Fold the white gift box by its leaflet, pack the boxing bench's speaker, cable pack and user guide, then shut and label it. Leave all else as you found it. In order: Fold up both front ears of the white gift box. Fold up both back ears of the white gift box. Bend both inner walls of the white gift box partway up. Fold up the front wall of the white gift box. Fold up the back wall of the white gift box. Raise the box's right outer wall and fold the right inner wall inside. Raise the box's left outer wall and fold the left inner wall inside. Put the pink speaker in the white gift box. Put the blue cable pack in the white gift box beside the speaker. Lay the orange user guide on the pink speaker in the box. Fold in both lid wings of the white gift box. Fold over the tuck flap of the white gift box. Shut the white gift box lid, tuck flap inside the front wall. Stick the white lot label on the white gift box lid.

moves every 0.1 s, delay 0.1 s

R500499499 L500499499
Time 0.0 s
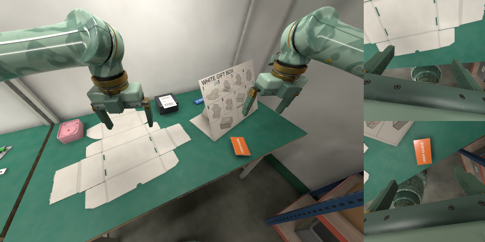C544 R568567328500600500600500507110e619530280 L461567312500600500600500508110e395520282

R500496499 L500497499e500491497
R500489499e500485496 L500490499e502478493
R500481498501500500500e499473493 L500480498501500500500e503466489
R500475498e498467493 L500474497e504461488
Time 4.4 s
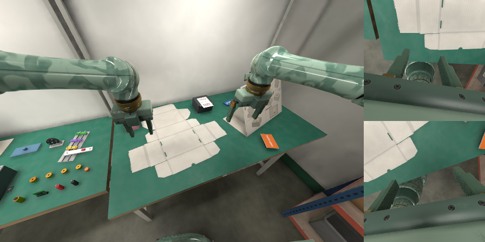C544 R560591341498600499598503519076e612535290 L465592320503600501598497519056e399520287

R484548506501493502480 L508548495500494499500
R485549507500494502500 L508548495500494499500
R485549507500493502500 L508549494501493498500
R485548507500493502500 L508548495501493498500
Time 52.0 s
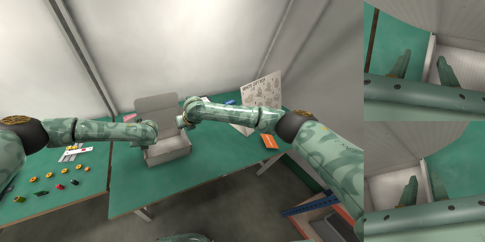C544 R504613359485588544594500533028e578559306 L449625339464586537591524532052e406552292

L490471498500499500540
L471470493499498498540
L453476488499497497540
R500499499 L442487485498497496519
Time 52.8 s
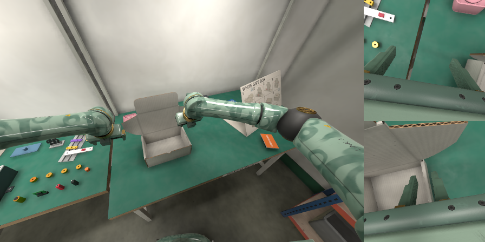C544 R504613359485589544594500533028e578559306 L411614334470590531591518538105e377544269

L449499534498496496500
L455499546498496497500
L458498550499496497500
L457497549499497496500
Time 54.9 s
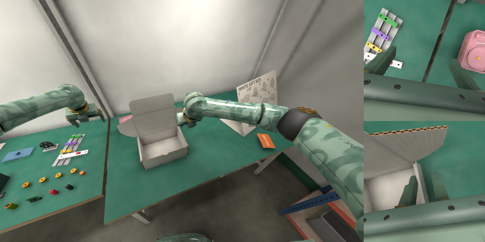C544 R504612358485589544595500533028e579559306 L382613362475593526589511545105e384546277

B519485468
B520485466
B520485466
B519486470
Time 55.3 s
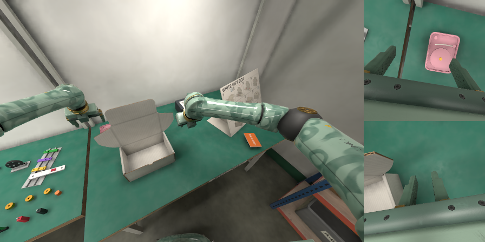C544 R504613358485589544594500533028e577559305 L381613361475593525589511545105e382546274

B516487474
B512490480
B508494486
hold
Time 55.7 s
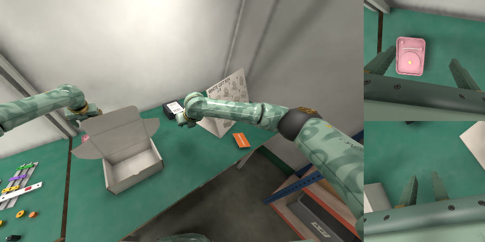C544 R504613358485589544594500533028e578559305 L381613361475593525589512545105e383546276

hold
hold
hold
hold
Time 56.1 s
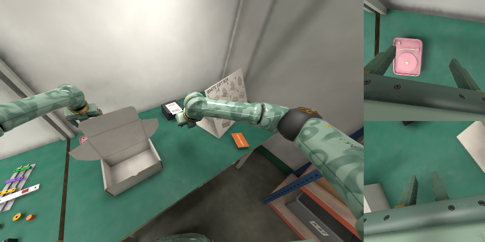C544 R504613358485589544594500533028e578559306 L381613361475593525589511545105e383546277

hold
hold
L490519483498494494500
L481538468495489488500
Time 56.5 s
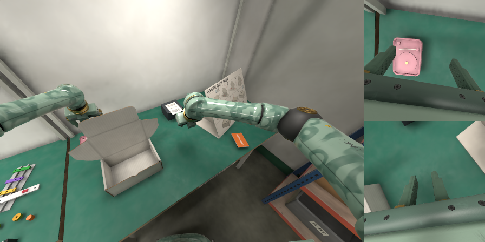C544 R504613358485589544594500533028e578559305 L378619357479595522587508549105e382547275

L479542467495489487500
L486531477496492490500
L493516488498496495500
L499504496
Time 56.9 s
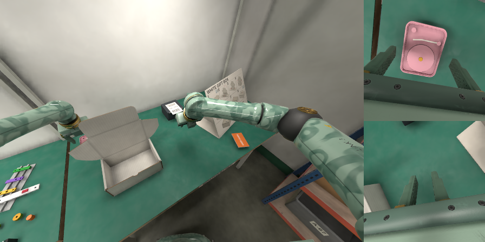C544 R504613358485589544594500533028e578559305 L373630349489598516582500557105e379553271

L500500499
hold
L500501500
L500506500
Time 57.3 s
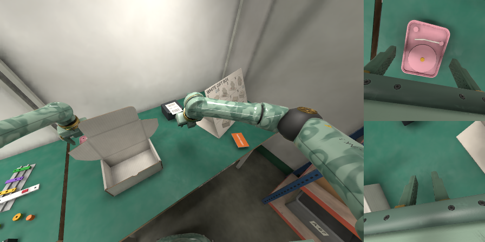C544 R504613358485589544594500533028e578559305 L373630349489598516582500557105e379554271

L500513499500500500497
L500520499
L500523500500500500496
L500515500
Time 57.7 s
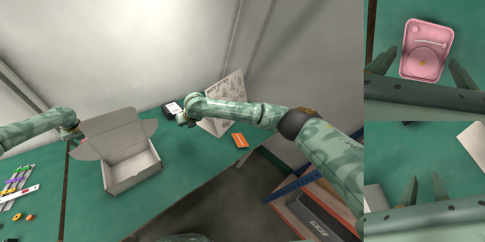C544 R504613358485589544594500533028e578559305 L374639349489598515582500557098e382558272

L500505499
L500499499500500500500
L500499499500500500497
hold
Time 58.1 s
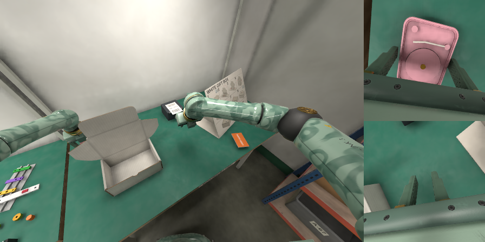C544 R504613358485589544594500533028e578559306 L373639349489598515582500557095e382558272

L500500500500500500497
hold
L500499499500500500497
hold
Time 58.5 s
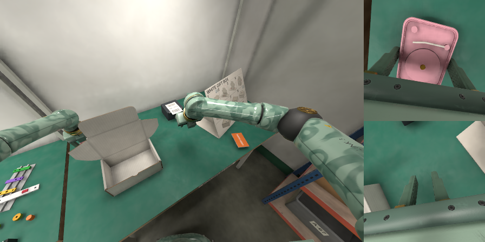C544 R504613358485589544594500533028e578559305 L373639349489598515582500557089e382558272

L500499500500500500497
hold
L500499500500500500497
hold
L500499499500500500497
L500500499500500500497
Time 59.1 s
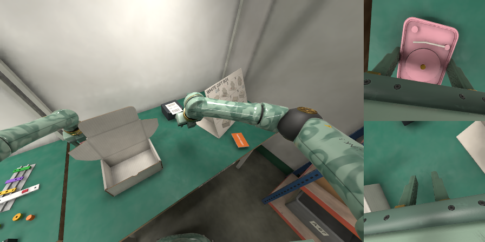C544 R504613358485589544594500533028e578559305 L373639349489598515582500557085e382558272

L500500500500500500497
L500499500500500500497
hold
L500500500500500500497
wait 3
L501483499
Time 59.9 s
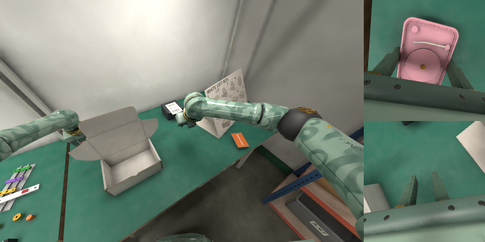C544 R504613358485589544594500533028e578559306 L373639349489598515582500557085e383559273

L501466497
L499454487e479473481
L499453475500501500500e474472472
L498462459e470477458
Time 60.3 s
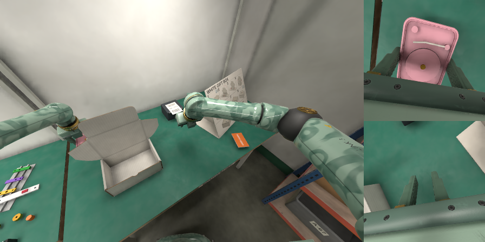C544 R504613358485589544594500533028e578559305 L373626345489598515582500557085e374549265

L498475446e470484447
L498485439e474488443
L499490438500501499500
L501491439
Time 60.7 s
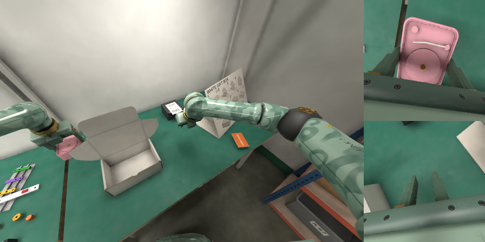C544 R504613358485589544594500533028e578559305 L372616324489598516583500556085e364544242

L504492438
L509492439
L516491442499501500500
L527490447
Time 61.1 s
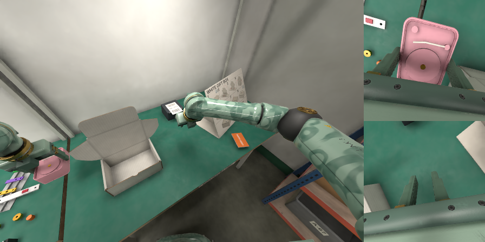C544 R504613358485589544594500533028e578559306 L375612295489598517583500555085e361540218

L538489456
L548490474499501499500
L555491493
L557494511
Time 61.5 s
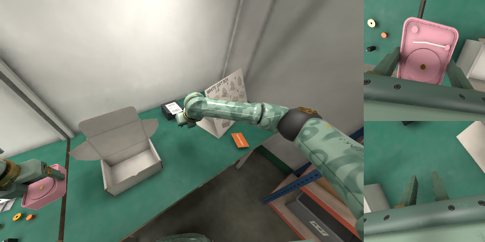C544 R504613358485589544594500533028e578559306 L391608284490598517584500554085e361539215

L557495521
L555496528500501500500e508509574
L553497531
L550497533500501500500
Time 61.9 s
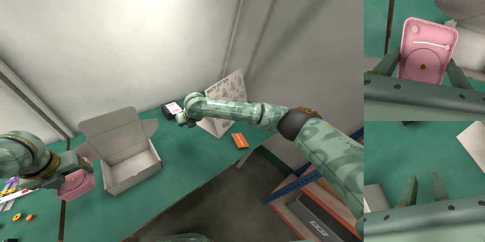C544 R504613358485589544594500533028e578559306 L415607293489598516584500554085e364543244

L550501533
L544513529
L535523522
L520517512501501499500
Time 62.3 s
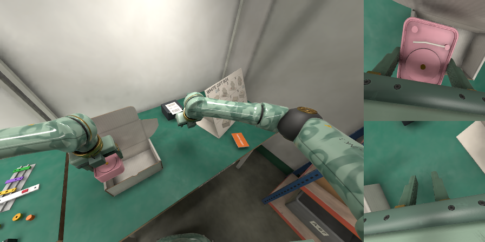C544 R504613358485589544595500533028e578559305 L434610306490598515585501553085e376547268

L507506503
hold
hold
hold
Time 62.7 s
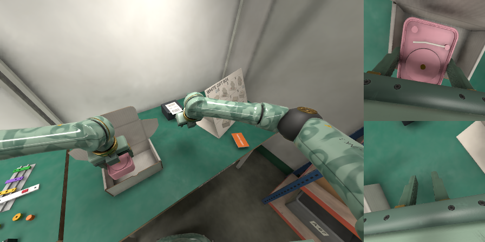C544 R504612358485589544594500533028e578559306 L438613308490598516585500553085e377548269

hold
L499499499
hold
hold
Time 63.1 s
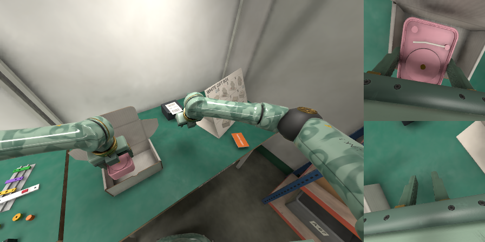C544 R504613358485589544594500533028e578559306 L438613308491598516585499553085e377548269

hold
L495505505
L491512510
L492521508
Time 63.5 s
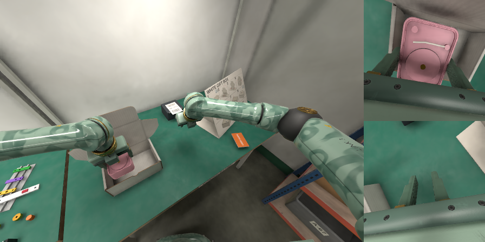C544 R504613358485589544594500533028e578559306 L436616310490598516585500553085e377549268

L497527503
L500530500
L500530499
L500530499
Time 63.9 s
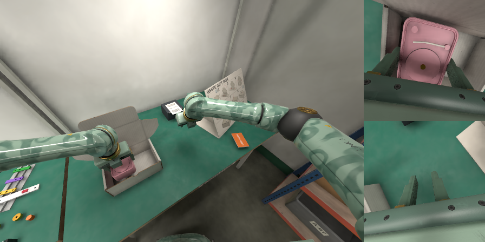C544 R504613358485589544594500533028e578559305 L435629311490598516585500553085e378556268

L500528499
L500520499
L500513499
L501506499
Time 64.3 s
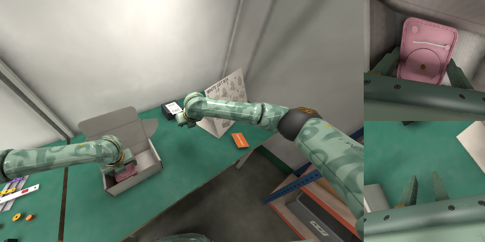C544 R504613358485589544594500533028e578559306 L435638311491598516585500553085e379561268

L501503500
L500502500500500500500
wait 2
L500499500
hold
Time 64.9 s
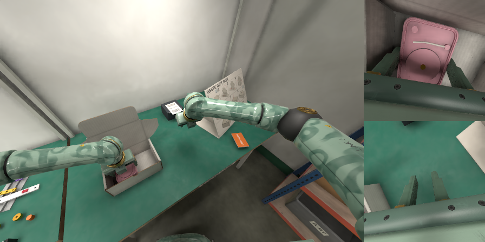C544 R504613358485589544594500533028e578559305 L435638311491598516585500552085e380561268

hold
hold
L500500500500500500508
hold
R501500499 L500499499
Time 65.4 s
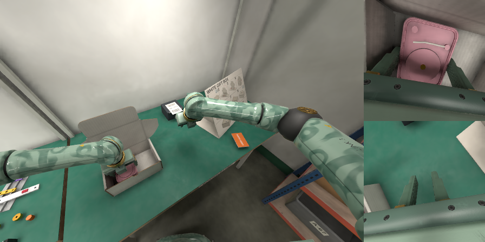C544 R504613358485589544594500533028e578559306 L435639311490598516585500553093e380562268

R515498487499501502500 L501489499
R536496471497502504500 L501476499
R550495461495503505500 L501466499
R553495458495503506500 L500463499
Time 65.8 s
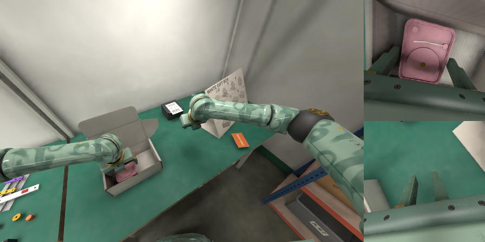C544 R516611348482589541595506530028e594558300 L435630311491598516585499552093e378557268

R552495459495503506500 L487464494500502500500
R551495459495503505500 L471466487499504500500
R552495457494503505500 L455472480499505500500
R552495457495503506500 L445481475500507500497
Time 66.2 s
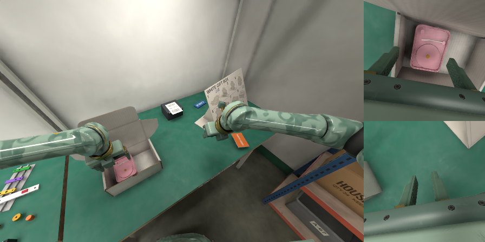C544 R538609331476590536595515525028e617555282 L424616306491598516588500548093e369549256

R552495458495503506500 L441488474500508500500
R552495458495503505500 L440490475500508501497
R552495459494503505500 L438490482500507501500
R552495459494503506500 L437489490499507500497
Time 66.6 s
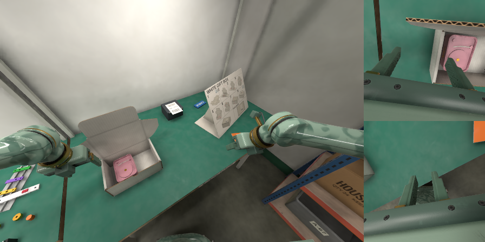C544 R560607313470590531595525520028e634546255 L399611297493598518593499538087e361542228

R552495459495503506500 L440488505499508500500
R552495459495503506500e505467424 L444488523500508500497
R552495459495503506500e496470428 L454489540500508501500
R553495460495503506500e489474434 L467489552500508501497
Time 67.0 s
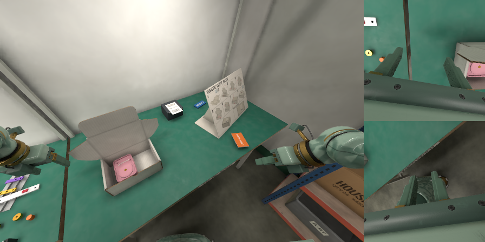C544 R582605296463589526593535514028e637532224 L375606305496598518596499527081e361541225

R553496460495503505500e485479441 L482490561500508501500
R552496461495503505500e483487449 L494492564500508501497
R538496471497502504500e487492465 L501494549501506501500e510502545
R517498487 L503498522501503501497
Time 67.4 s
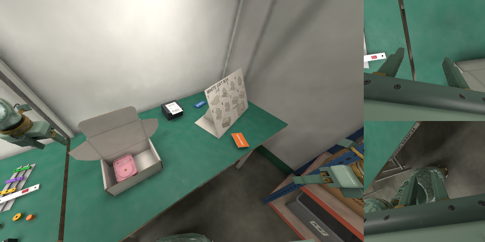C544 R601603280457588523590542508028e631526202 L371603328498598518599499517075e364543245

R504499496
L501500500500500501497
hold
hold
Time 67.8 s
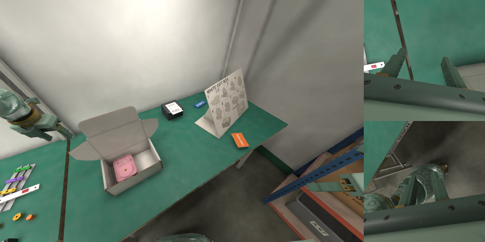C544 R602603280457588523590542508028e631525202 L371603329497598518599500516069e365543247

hold
B501499499
B504497495
L500500500500500500497 B508494491
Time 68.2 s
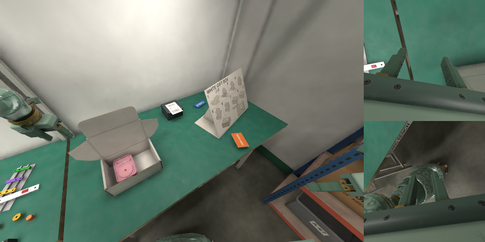C544 R602603280457588523590542508028e631525202 L371603330497598518599500516069e365543248

L501500501 B511490486
B514487482
B518484477
B521481474
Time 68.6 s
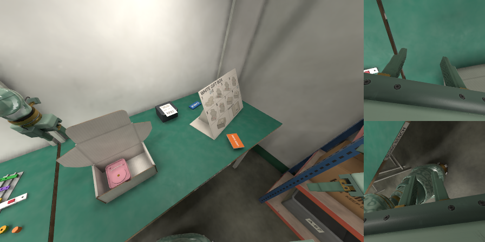C544 R602603280457588523590542508028e631525202 L371603330497598518599500516066e366543250

B524479470
B526477467
B528474464
B530472462
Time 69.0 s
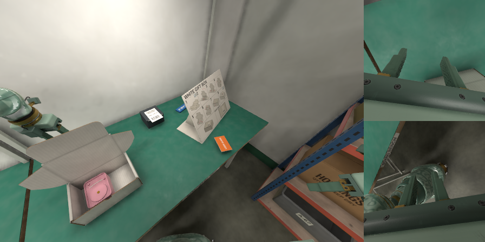C544 R602603280457588523590542508028e631525202 L371603330497598518599500516066e365543247

B531471460
B532470458
B533469457
B534469456
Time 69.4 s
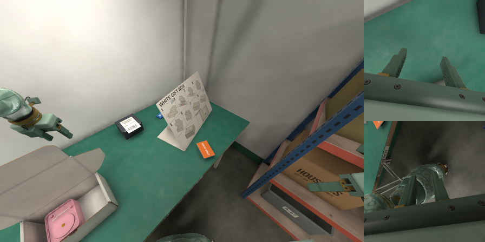C544 R602603280457588523590542508028e631525202 L371603330497598518599500516066e365543247

B534469456
B534469457
B533470458
B531471459
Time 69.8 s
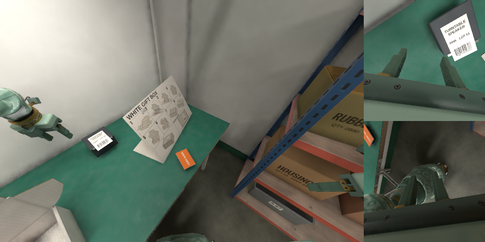C544 R602603280457588523590542508028e632525202 L371603330497598518599500516066e367543251

B530473461
B528474464
B526476467
B524479470
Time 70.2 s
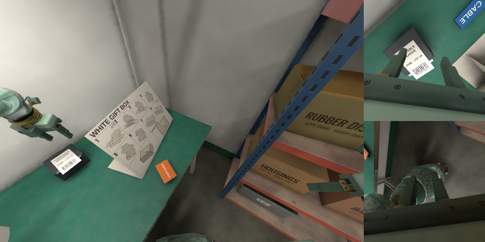C544 R602603280457588523590542508028e631525201 L371603329497598518599500516066e366543250

B522481473
B518484477
B514487482
B511490486
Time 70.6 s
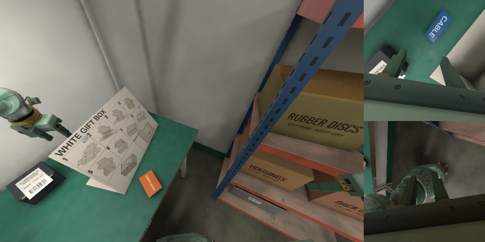C544 R602603280457588522590542508028e631525201 L371603329497598518599500516066e366543248

B508493490
B504496494
hold
hold
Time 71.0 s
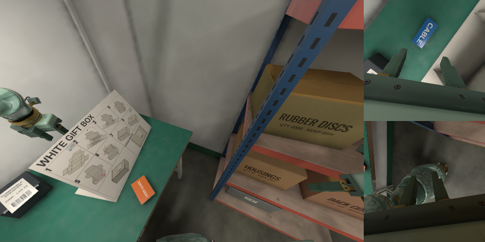C544 R602603280457588522590542508028e630525201 L371603329497598518599500516066e365543247

hold
hold
hold
hold
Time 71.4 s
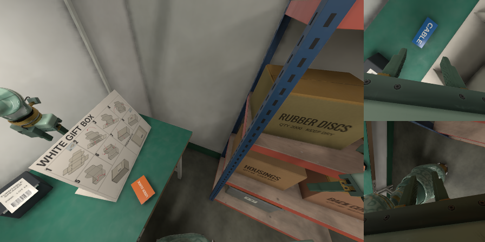C544 R602603280457588523590542508028e630525202 L371603329497598518599500516066e365543247

hold
L497526505500508500500
L495553510500517500500
L494567512500521500500
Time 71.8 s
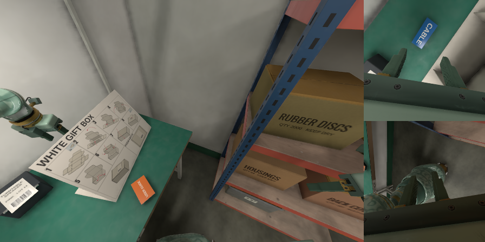C544 R602603280457588523590542508028e630525202 L370610331498598518600500509066e366547250

L494563512501520500500
L495552509501516500500
L496540506501512500500
L498523503501507501500
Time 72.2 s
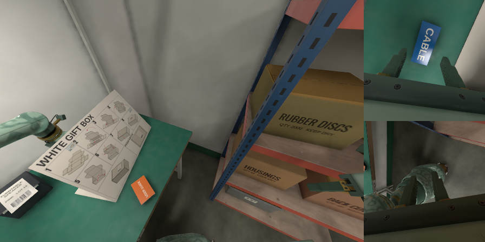C544 R602603280457588523590542508028e631525202 L368636336504598518598499481066e371557257

hold
hold
hold
L502503503
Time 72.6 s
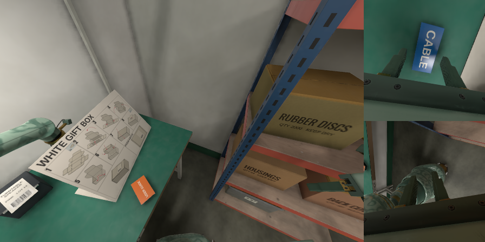C544 R602603280457588523590542508028e631525202 L368638336504598519598500479066e372558258

L504508505500501499497
L504514504
L502517502501500500497
L500512500
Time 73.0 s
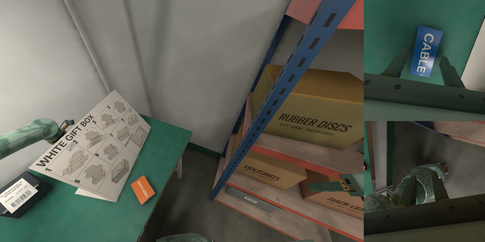C544 R602603280457588523590542508028e631525202 L369644337505598519598500478060e374561260

L500504500500500500500
hold
L500499499500500500497
L500499499500500500496
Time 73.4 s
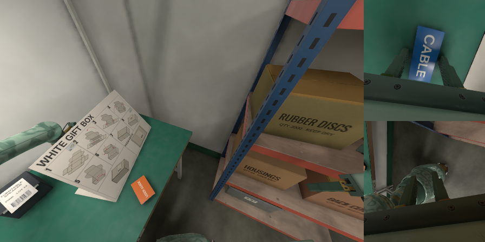C544 R602603280457588523590542508028e630525202 L369645338505598519598500478057e375562261

hold
L500500500500500500497
hold
L500500500500500500497
